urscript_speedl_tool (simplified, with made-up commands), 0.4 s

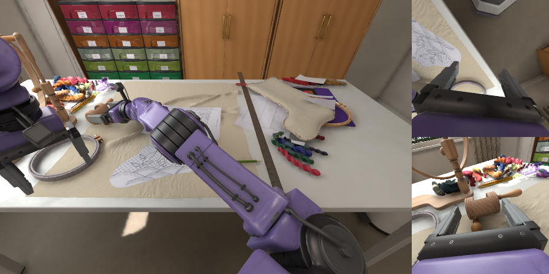R -407 391 629, -91 24 33, 34 0 94, 94. L -296 289 244, 0 100 0, -71 0 -71, 94. Camera 1189, 0 64 77, 100 0 0

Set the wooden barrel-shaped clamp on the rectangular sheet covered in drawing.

right: speedl(in_tool([-0.004, -0.001, 0.043, 0.00, 0.00, 0.00]), a=5)
right: rq_move(0)
left: speedl(in_tool([0.000, 0.000, 0.000, 0.00, 0.00, 0.00]), a=5)
left: rq_move(0)
